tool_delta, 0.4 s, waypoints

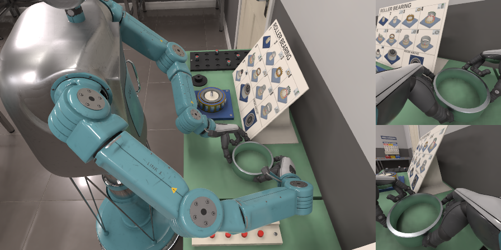R 226 757 474, -45 77 45, 71 0 71, 60, tips 12 -4 124, 13 99 124, 6 44 74. L 151 758 549, 45 77 -45, -70 0 -71, 61, tips 11 4 123, 13 -100 124, 6 -44 74. Base. Camera 1637, -3 75 67, 100 4 0

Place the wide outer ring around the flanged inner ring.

R515500510501501499491t505503501i503494502m500500500 L516500508500500500490t507496501i503507502m500500501
